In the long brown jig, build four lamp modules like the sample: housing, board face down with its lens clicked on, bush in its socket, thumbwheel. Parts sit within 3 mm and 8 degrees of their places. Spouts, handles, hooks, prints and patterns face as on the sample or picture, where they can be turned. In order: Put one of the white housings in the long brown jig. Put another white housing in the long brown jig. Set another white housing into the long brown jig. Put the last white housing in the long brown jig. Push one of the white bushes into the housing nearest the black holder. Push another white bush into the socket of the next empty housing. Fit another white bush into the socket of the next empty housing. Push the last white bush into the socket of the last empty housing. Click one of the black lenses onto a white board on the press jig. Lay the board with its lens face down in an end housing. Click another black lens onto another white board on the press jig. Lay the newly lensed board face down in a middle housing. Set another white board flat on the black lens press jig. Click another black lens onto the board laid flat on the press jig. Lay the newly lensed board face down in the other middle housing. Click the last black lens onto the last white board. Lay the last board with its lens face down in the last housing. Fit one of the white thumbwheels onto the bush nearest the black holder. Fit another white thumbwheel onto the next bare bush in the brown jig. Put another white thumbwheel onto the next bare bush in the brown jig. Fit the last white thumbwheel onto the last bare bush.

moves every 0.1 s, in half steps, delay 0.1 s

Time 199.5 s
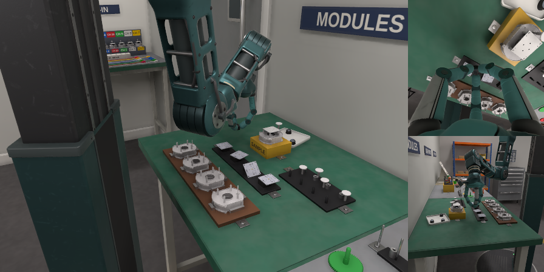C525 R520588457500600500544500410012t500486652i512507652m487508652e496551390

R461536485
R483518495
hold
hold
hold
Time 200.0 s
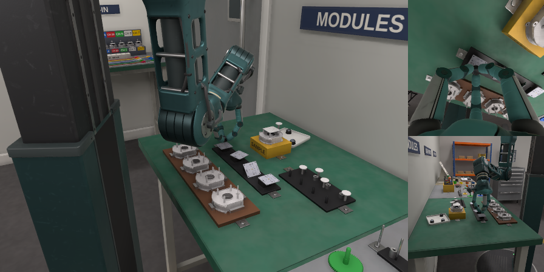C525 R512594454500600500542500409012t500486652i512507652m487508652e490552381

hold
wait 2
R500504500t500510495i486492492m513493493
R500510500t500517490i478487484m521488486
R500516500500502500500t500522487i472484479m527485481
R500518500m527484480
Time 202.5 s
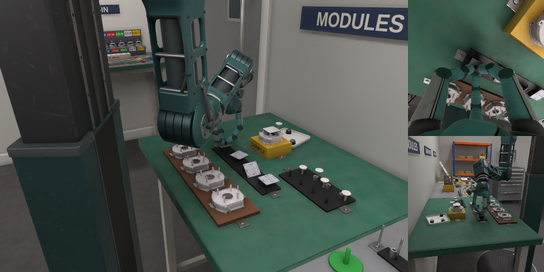C525 R512596454500600500541500409010t500487651i511506652m488507651e489552381

hold
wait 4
R500504500
R501508498
R501510498
R501508498500502500500
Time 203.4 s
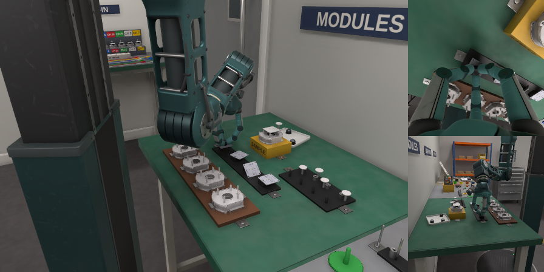C525 R512597454500600500541500409010t500487651i511506652m488507651e489552381

hold
R500502500
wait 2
Rt500511494i485491491m514492491
Rt500501500i499500500m501500500
Rt500499500i501500500m499500500
Rt500499500i501501500m499500500
Rt500498499i501501499m499501499
Rt500498499i502501499m498501499
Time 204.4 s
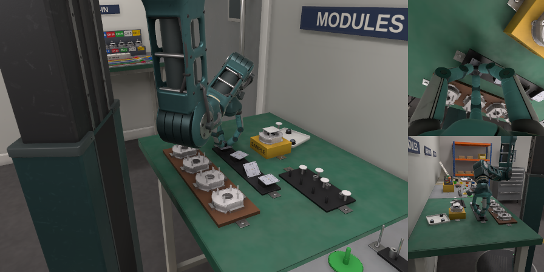C525 R512598454500600500541500409015t500485652i513508652m486508652e489552380

Rt500498500
Rt500499500
R500494500t500499501i502501501m499500501
R500484500t500499501i502501501
R500476500t500498501
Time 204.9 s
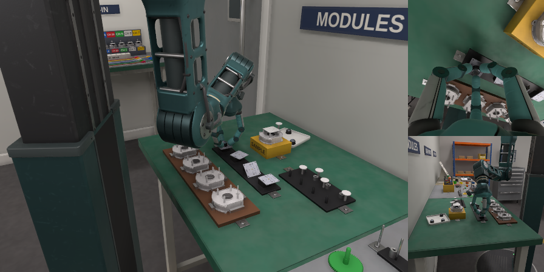C525 R512598454500600500541500409019t500483651i515509652m484509651e489552380

R500476500
R500482500i501501500m499500500
R500490500t500499500
hold
hold
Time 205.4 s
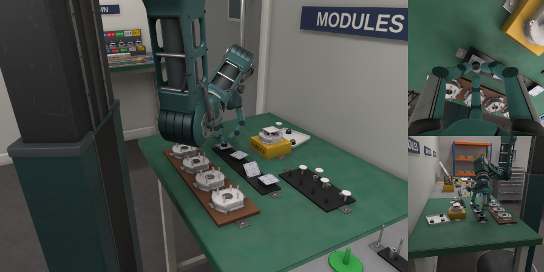C525 R512593454500600500541500409023t500480652i517510652m483510652e490552381

hold
Rt500515497i508505500m492505500
Rt500522489
Rt500524484i508505500m491505500
Rt500522482i509505501m490506501
Rt500519481i507504500
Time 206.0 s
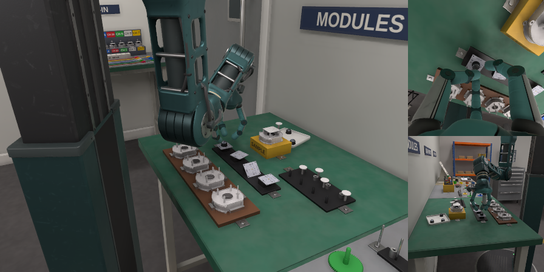C525 R512593454500600500541500409025t500504639i525515652m474515652e490552381

Rt500515483i505503500m495503500
Rt500513480
Rt500510486
Rt500506490
Rt500502493
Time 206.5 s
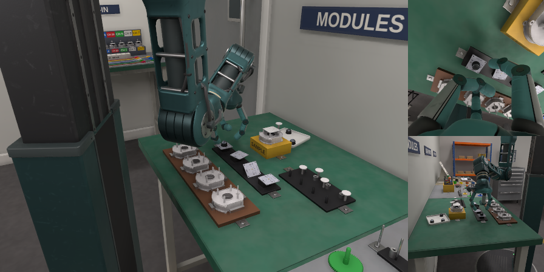C525 R512593454500600500541500409051t500528612i531518652m468519652e490552381

hold
Rt500500496
R500502500t500500499
R499504504493500496500t500500499
R495508509483500493500t500500499
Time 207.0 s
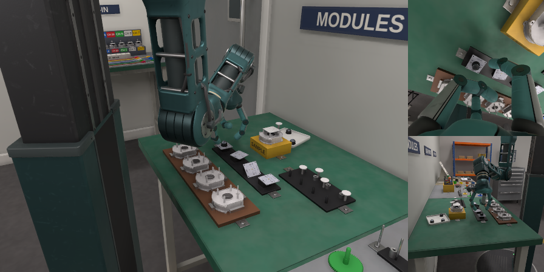C525 R512593454500600500541500409052t500529606i531518652m468519652e490552381

R493514517468500487500
R490522522453500481500t500500501
R488526528447498475500
R486526527445498474500
R488524521450500478500
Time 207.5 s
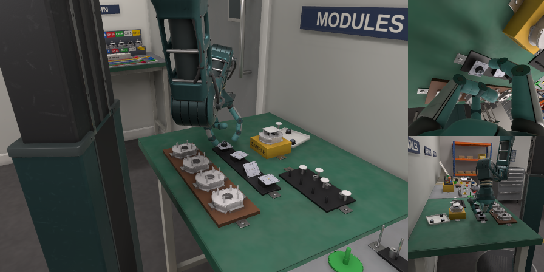C525 R510598458517592464538460417052t500529606i532518652m468519652e493550398

R492524514458500480500
R496522507469500485500t500500499
R499520502476500489500
R500514500485500494500
R498508499491500495500t500500501
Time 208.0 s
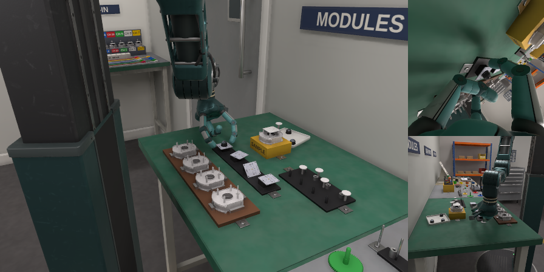C525 R509603460529572436529430435052t500529605i532518652m468519652e492542419

R498504499
R500502500
hold
Rt500500499
hold
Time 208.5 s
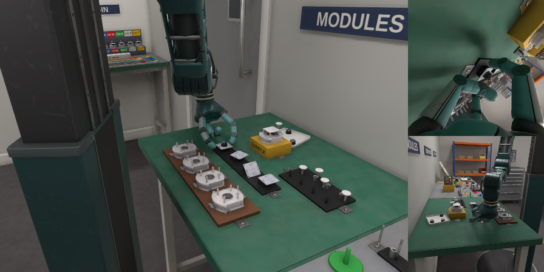C525 R509604460530570435528428436052t500529606i532518652m468519652e492540422

R501500498
Rt500500501
hold
hold
Ri498499501m502499501
Rt500500499
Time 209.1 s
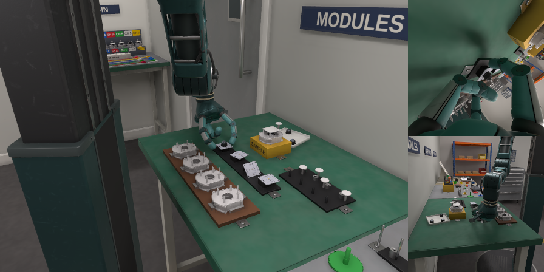C525 R509604460530570435528428436052t500529606i532518652m468519652e492540421

hold
Ri497498500m503498500
Rt500500501i497498500
Ri497498499m503498500
Ri497498500m503498500
Ri497498499
Rt500500498m503498499
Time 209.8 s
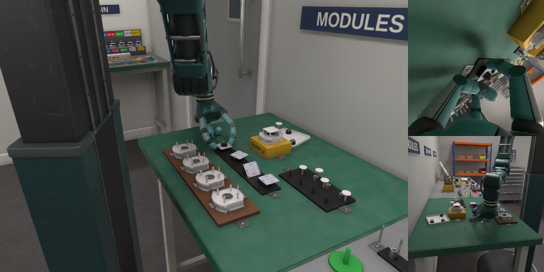C525 R509604460530570435528428436045t500529607i527516653m472516653e492540421

Rt500500499i496498499m504498499
hold
Rt500500501m504498499
Ri496498499
R500494500505500504500
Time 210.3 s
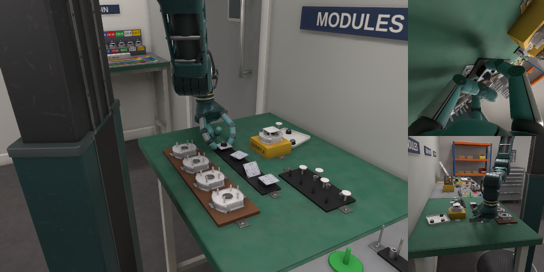C525 R509604460530570435528428436043t500529606i526515653m473515653e492540421

R500488500514500508500
R502478501527500514500
R500472500541500518500
R501468498552500523500
R501470498557500526500
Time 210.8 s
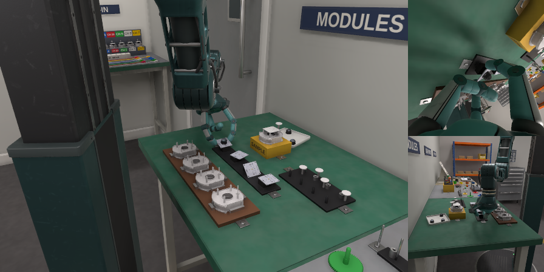C525 R509600461521586454535449422043t500529606i526515653m473515653e493545411

R501474496559500527500
R502476494559500527500
R505480491559500527500
R505484489559500527500
R506486487559500527500
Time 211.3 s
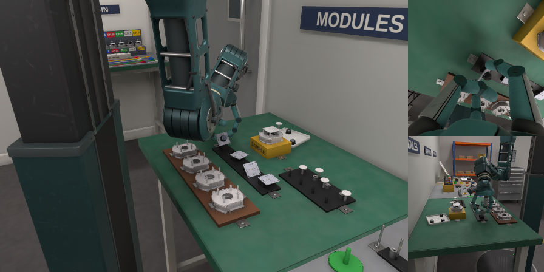C525 R509593461497600506541506409043t500529606i526515653m473515653e491552386

R506490487559500527500
R506494485558500529500
R507496483558500529500
R509498482559500527500
R510502480559500525500
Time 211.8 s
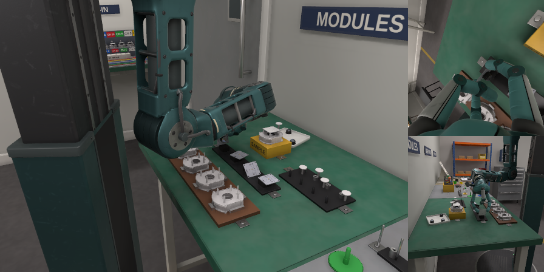C525 R510591458476583551534556424043t500529606i526515653m473515653e481552372

R510504480554500523500
R509504484545500519500
R508506488528500512500
R507506491513500506500
R504506493
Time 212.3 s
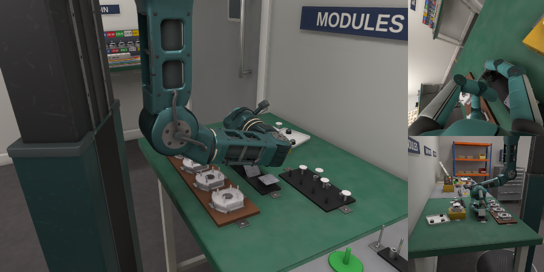C525 R512591454464547580520588457043t500529606i526515653m473515653e481552375

R502506492
R502506492
R502506492
R504506495t500500499
R502504499
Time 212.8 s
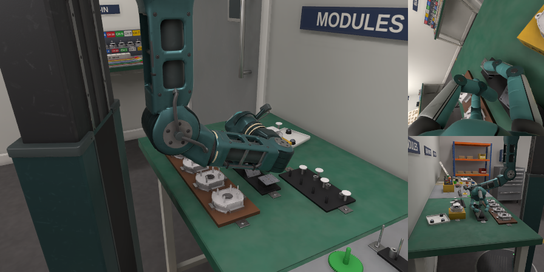C525 R513592452463547580519588457039t500529606i523513652m476514652e482552376

R500504500t500500501
Rt500500501
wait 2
Rt500500499
hold
Ri502501500m498501500
Rt500500501
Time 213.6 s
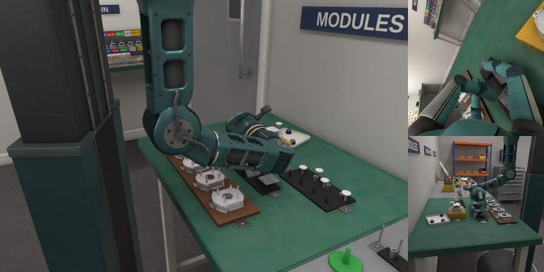C525 R513593452463547580519588457038t500529606i522513652m476514652e483552376

Ri502501500m498501500
Ri503501500m498501500
Rm497501500
Rt500500499i503502500
Ri503502500m497502500
Ri503502500
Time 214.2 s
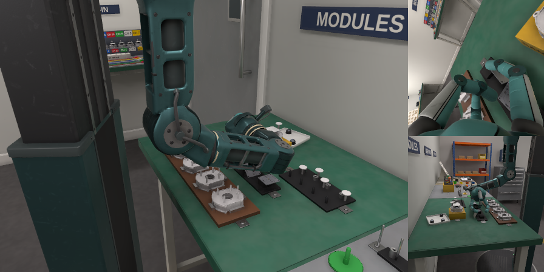C525 R513593452463547580519588457044t500529606i526515652m473516652e483552376

Ri503502500m497502500
Rt500500501i503502500m497502500
Ri503502500m497502500
Ri503502500m497502500
Rt500500499i503502500
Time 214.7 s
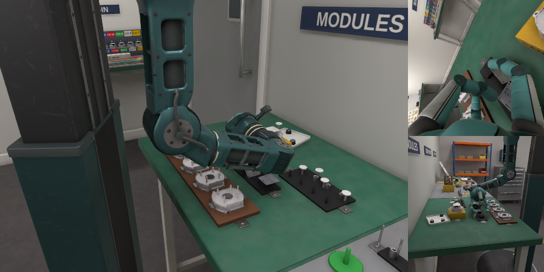C525 R513593452463547580519588457051t500529607i531518652m469518652e483552376

R499500502
R499498502491500495500
R499498504478500490500
R496496507459500482500t500500501
R493494509442500476500
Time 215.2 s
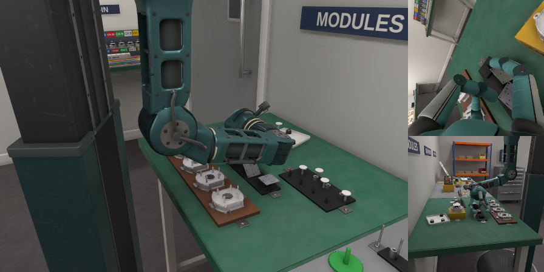C525 R513593452466557574524582448054t500529606i534519652m467519652e481552375

R493494510435500471500
R495496511434500469500t500500499
R497500512434500469500
R499504512434500469500
R497508512432502468500t500500501
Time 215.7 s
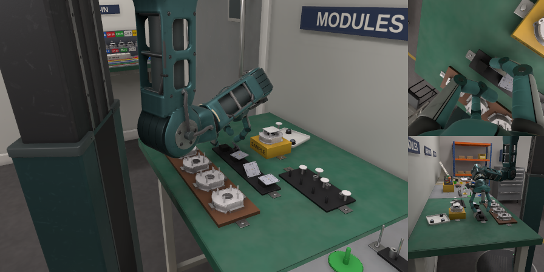C525 R512594454487595527540530413055t500529605i534519652m467519652e482552372

R497510512428502467500
R497512512426502467500
R497512510426500467500
R496514505426500467500t500500499
R497514503428500467500
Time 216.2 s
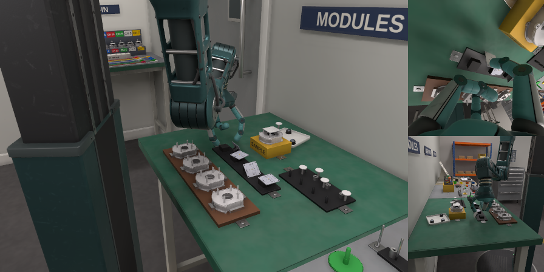C525 R512597455516592463538460417055t500529607i534519652m467519652e493550396

R499512504438500470500
R499512502447500475500
R501510498463500483500t500500501
R501506498478500490500
R501504496491500495500
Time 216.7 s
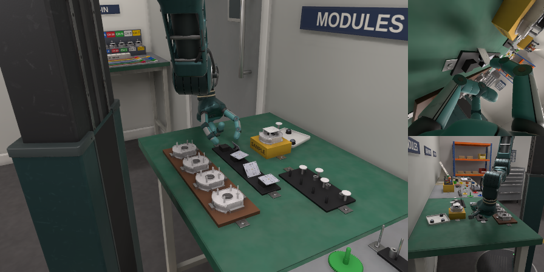C525 R512599455533559426524419447055t500529606i534519652m467519652e492540422

Rt500500499
hold
hold
Rt500500501
hold
hold
